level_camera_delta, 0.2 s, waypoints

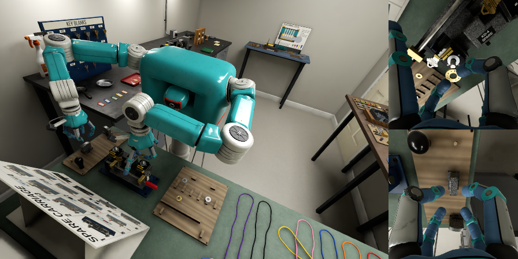R -401 556 548, 1 100 0, -35 0 94, 38, tips 0 -25 123, 26 0 123, 0 26 123, -25 0 123. L -121 512 428, 0 100 0, -90 0 43, 17, tips 0 15 111, 86 0 117, 0 -15 110, -87 0 116. Base. Camera 661, 9 64 76, 99 -14 0

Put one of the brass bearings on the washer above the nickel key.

R500500500500500500501t500500501i500500500m500500500r500500500 L501510499500500500485t500498499i501500500m500503498r500500500 B500500500
